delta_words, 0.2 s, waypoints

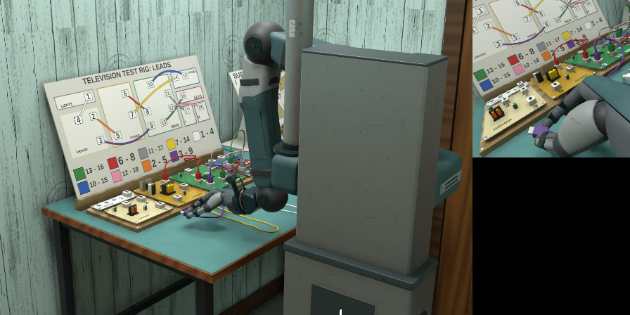R -112 657 1563, -88 47 -6, -7 0 100, 2, tips 15 35 125, 17 58 126, 6 44 64. Base. Camera 698, 0 31 95, 100 0 0

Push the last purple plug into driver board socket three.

R left 1 up 6 tipaway 0 close 2t501509497i501490497m500501499 B500500500
